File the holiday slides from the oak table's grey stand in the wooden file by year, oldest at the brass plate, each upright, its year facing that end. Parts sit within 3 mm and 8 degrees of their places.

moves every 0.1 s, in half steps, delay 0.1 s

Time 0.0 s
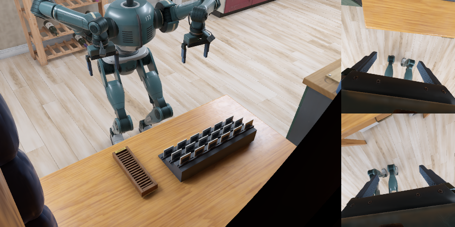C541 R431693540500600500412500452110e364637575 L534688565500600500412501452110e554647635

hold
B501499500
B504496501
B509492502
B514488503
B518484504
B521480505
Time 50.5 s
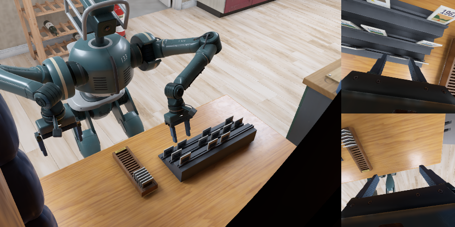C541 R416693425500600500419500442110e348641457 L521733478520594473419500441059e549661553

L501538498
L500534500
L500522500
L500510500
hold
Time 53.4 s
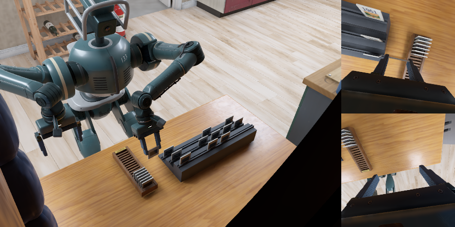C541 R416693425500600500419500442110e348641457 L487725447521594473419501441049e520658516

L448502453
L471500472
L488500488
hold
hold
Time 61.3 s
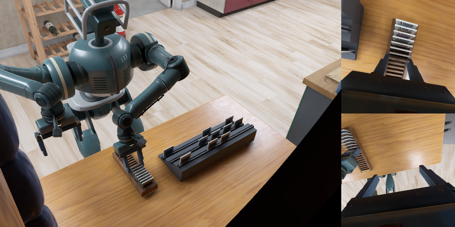C541 R416693425500600500419500442110e348641457 L475739440522594472419502441058e511666508

hold
L500484500
L500460500
L520454515
L553472543
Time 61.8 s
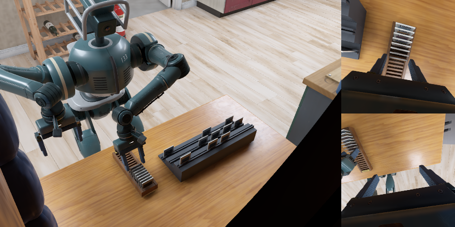C541 R416693425501600500419500442110e348641457 L477733442522594472419502441059e513662510

L576490562
L583502569
L583506569502500501500e572488569
L585506570e567488575
L572506560
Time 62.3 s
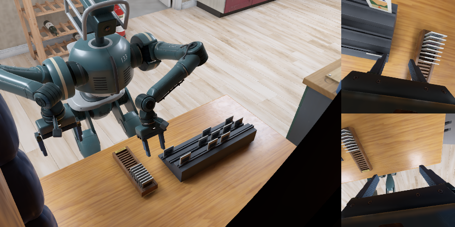C541 R416693425501600500419500442110e348641457 L499732460521594472419501441059e534658529

L554506546
L532504527
L513502510
hold
hold
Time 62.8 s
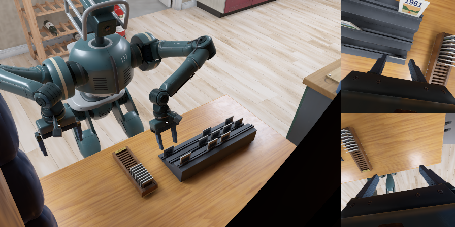C541 R416693425501600500419500442110e348641457 L507733467521594473419501441059e540658537

L500518500
L500536500
L498538499
L500530500
L499516502
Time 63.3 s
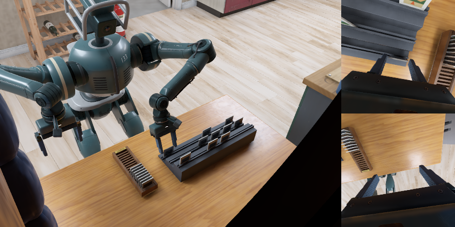C541 R416693425500600500419500442110e348641457 L507741467521594473419502441059e540662535

hold
L500500500
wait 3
L500500500500500500487
hold
hold
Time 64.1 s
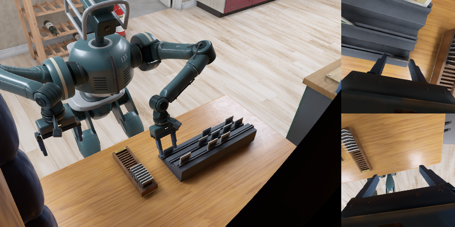C541 R416693425500600500419500442110e348641457 L507741467521594473419502441051e540662535

L500500500500500500494
L500486500
L500462500
L479452484
L443460460e457476455
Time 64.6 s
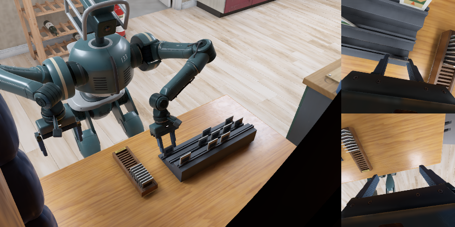C541 R416693425500600500419500442110e348641457 L506736467521594473419501441049e539659535

L419468440e438482433
L414474438e432492431
L414478438499500502500e429500434
L414478436e425502441
L426482445
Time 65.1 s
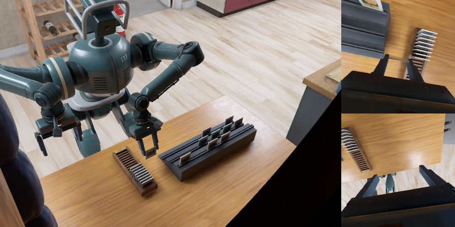C541 R416693425500600500419500442110e348641457 L484728450521594473419501441049e519657516

L445486461
L467490477
L487496490
hold
hold
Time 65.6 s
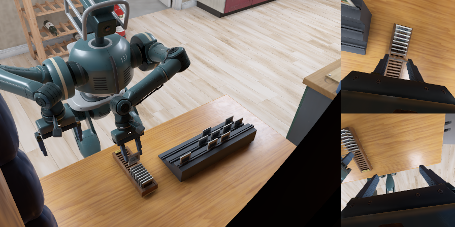C541 R416693425500600500419500442110e348641457 L473725443521594473419501441049e512658511

hold
hold
L500528500
L500554500
L500554500
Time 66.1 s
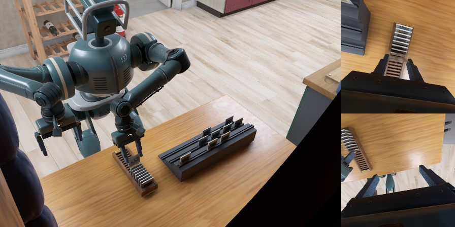C541 R416693425500600500419500442110e348641457 L474731443521594473419501441049e512661510

L497538501
L497528501
L499522502
L502516501
L500510500
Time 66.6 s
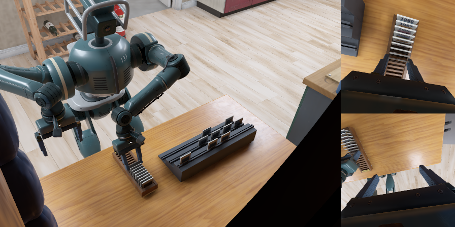C541 R416693425500600500419500442110e348641457 L474739443521594473419501441049e512664509

hold
L500502500
hold
hold
L500502500502500501510
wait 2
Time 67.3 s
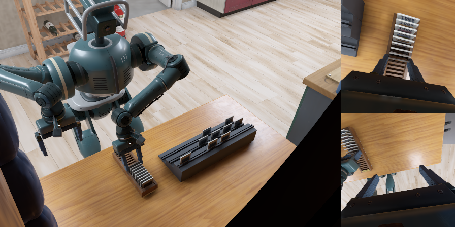C541 R416693425500600500419500442110e348641457 L473740443521594474419502441059e511665508

hold
L501482498
L501450498
L522438510
L555450529
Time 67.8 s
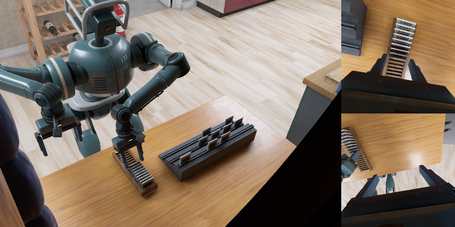C541 R416693425501600500419500442110e348641457 L475731443521594473419501441059e513661511

L584470543
L597482552e578478567
L603490554500500500500e576484575
L603494554e570490579
L603494554501500498500e565500581
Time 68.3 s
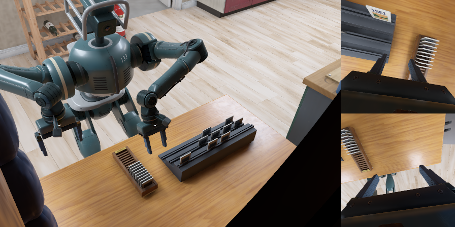C541 R416693425500600500419500442110e348641457 L501726457520594473419501441059e534656530

L606492553e561504586
L603494554e554508587
L603494554e546510588
L603492554e539512589
L604492552e533516589
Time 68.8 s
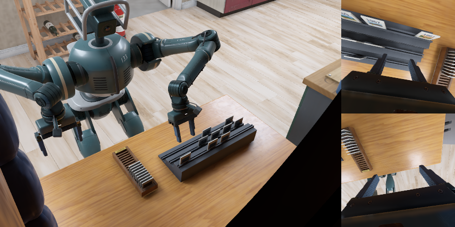C541 R416693425501600500419500442110e348641457 L530724473521594473419501441059e548658555

L606496553499498497500e528520586
L603500554e519522581
L586506547e513522565
L564512533e509522543
L538512519e505512524
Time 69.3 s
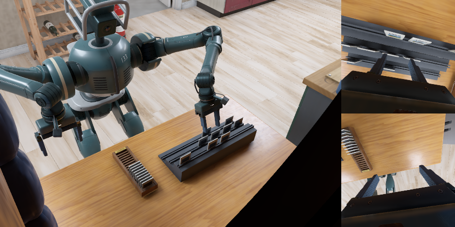C541 R416693425501600500419500442110e348641457 L555725486521594473419501441059e553664574

L516506507
L504500502
hold
hold
L500520500
L500538500501500503500
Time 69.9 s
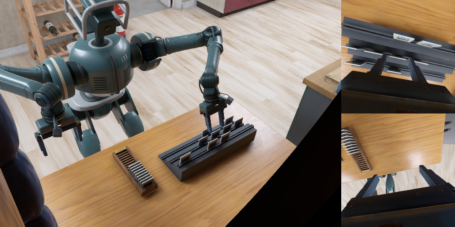C541 R416693425500600500419500442110e348641457 L557727487522594473419502441059e554665575

L500542500
L500532500
L499518502
hold
hold
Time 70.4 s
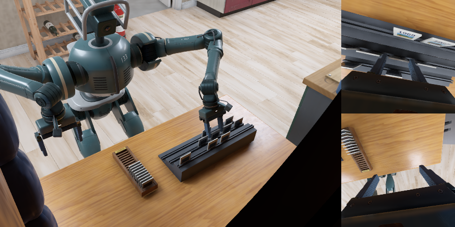C541 R416693425500600500419500442110e348641457 L557734487521594473419501441059e554668575

hold
L500500500500500500487
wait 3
L500500500500500500495
hold
L500484500
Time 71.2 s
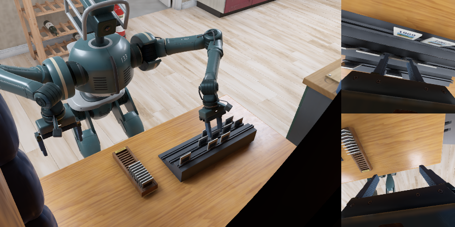C541 R416693425500600500419500442110e348641457 L557734487521594473419501441049e554668575

L500454500
L491428492
L472414479e488458484
L441430465
L409470453
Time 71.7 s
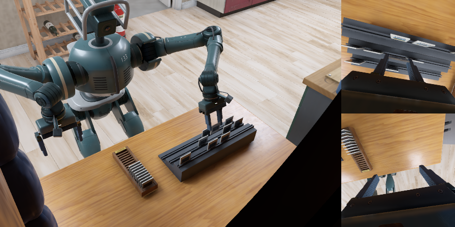C541 R416693425500600500419500442110e348641457 L552718484521594473419501441049e552660571

L390500447
L384508445e471472413
L384508447e463472410
L384508447e457480409
L384510445499502502500e448486405
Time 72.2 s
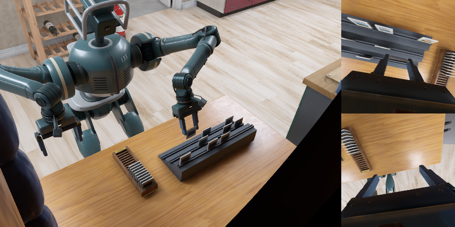C541 R416693425500600500419500442110e348641457 L522717469521594473420501441049e543653547

L386510446
L384508447
L388508446
L386508446
L386510446e412504426
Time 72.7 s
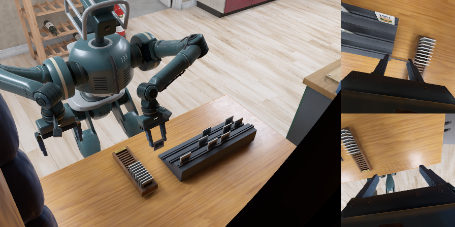C541 R416693425500600500419500442110e348641457 L490720454521594473419501441049e524652522

L402516455
L438528473
L471528487
L492514494
hold
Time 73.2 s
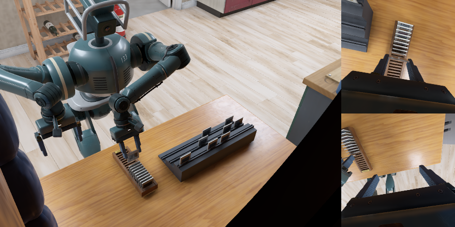C541 R416693425500600500419500442110e348641457 L472725445521594473419501441049e511655512

hold
hold
hold
L499528502
L497552501500498500500
L500552500
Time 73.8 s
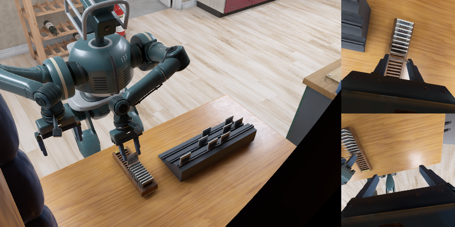C541 R416693425500600500419500442110e348641457 L471731445521594473420501441049e511658511

L500538500
L499528502
L500522500
L499516502
L499510502
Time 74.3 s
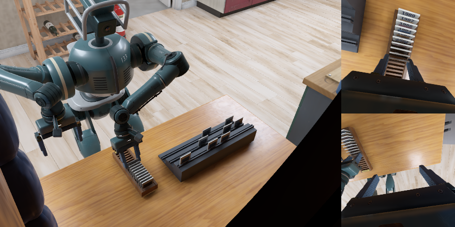C541 R416693425500600500419500442110e348641457 L472739445521594472420501441049e510662509

hold
hold
L500502500500500500510
hold
L500500500
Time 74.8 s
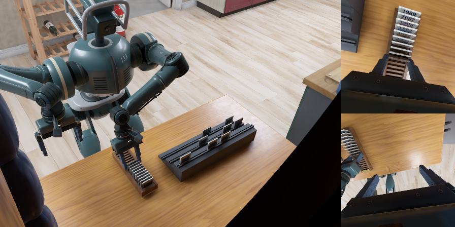C541 R416693425500600500419500442110e348641457 L471740445522594472419501441059e510662509

hold
L500494500
L500466500
L509440504
L550450526
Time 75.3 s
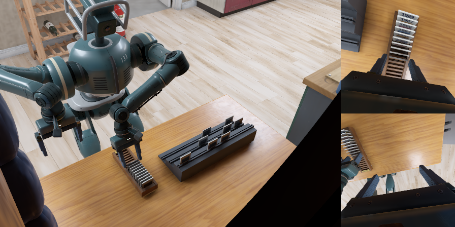C541 R416693425500600500419500442110e348641457 L472733446522594472420501441059e511659511

L592476549
L610490557e586480573
L609494559e581484579
L608496558e575492583
L608496558
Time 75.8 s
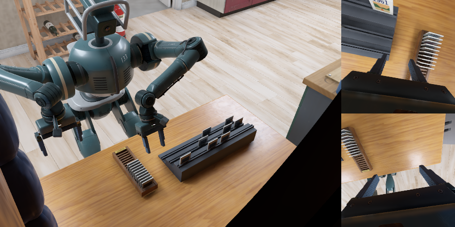C541 R416693425501600500419500442110e348641457 L500729461521594472419501441059e534654531

L606496557
L608496556
L608496558
L609494559e538514598
L608494558e528514595
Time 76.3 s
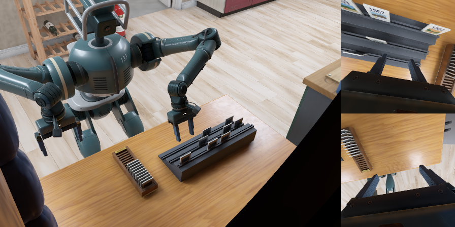C541 R416693425501600500419500442110e348641457 L530727477521594472419500441059e549657558

L608494556501500498500
L608496556
L608496558
L609494559
L608494556e500522565
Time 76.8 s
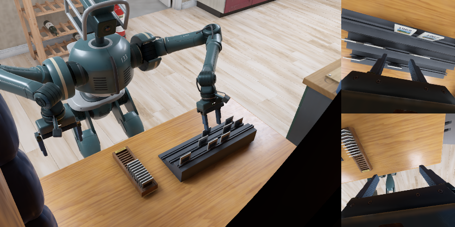C541 R416693425501600500419500442110e348641457 L560726494520594472419500441059e553665583

L610496557e497520556
L602498556e497522547
L581502544
L555502529
L528500515
